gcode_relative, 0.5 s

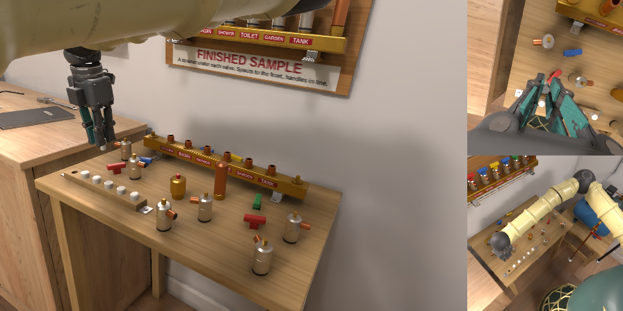R 540 298 864, 11 4 -99, 28 -96 0, 14. Camera 283 -379 1131, 68 61 -40, 70 -71 9

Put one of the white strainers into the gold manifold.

G91 G1 X132.4 Y-13.3 Z38.4 A0.0 B0.0 C0.0 S9.4
